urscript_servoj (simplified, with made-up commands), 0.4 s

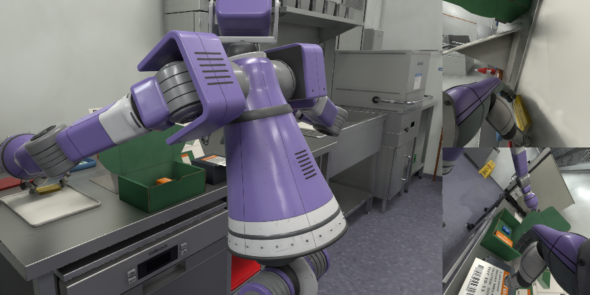R joints 5 63 16 132 95 -69 -52, 342 -229 1053, 30 8 -95, 18 97 14, 58, tips 15 11 124, 21 83 125, 4 83 125, -13 84 122. L joints 74 33 -60 44 115 -48 -127, 670 221 920, 67 -5 -74, 7 100 -1, 81, tips 15 1 125, 20 -94 125, 4 -95 125, -13 -95 122. Torso joints 502. Base. Camera -469 641 1344, 65 -72 -26, -74 -67 1
right: servoj([0.0835, 1.0938, 0.2818, 2.3102, 1.6586, -1.1980, -0.9037])
right: rq_move(102)
right: set_thumb([0.015, 0.011, 0.124])
right: set_index([0.021, 0.083, 0.125])
right: set_middle([0.004, 0.083, 0.125])
right: set_ring([-0.013, 0.084, 0.122])
left: servoj([1.2959, 0.5712, -1.0551, 0.7619, 2.0086, -0.8348, -2.2137])
left: rq_move(41)
left: set_thumb([0.015, 0.001, 0.125])
left: set_index([0.020, -0.094, 0.125])
left: set_middle([0.004, -0.095, 0.125])
left: set_ring([-0.013, -0.095, 0.122])
set_torso([0.502])
set_base([0.000, 0.000, 0.0000])

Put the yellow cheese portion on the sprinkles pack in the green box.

right: servoj([0.0858, 1.0940, 0.2804, 2.3099, 1.6595, -1.1973, -0.9031])
right: set_middle([0.004, 0.084, 0.125])
left: servoj([1.2967, 0.5697, -1.0578, 0.7598, 2.0052, -0.8344, -2.2126])
left: rq_move(102)
left: set_thumb([0.015, -0.010, 0.125])
left: set_index([0.021, -0.086, 0.126])
left: set_middle([0.004, -0.082, 0.125])
left: set_ring([-0.013, -0.082, 0.122])
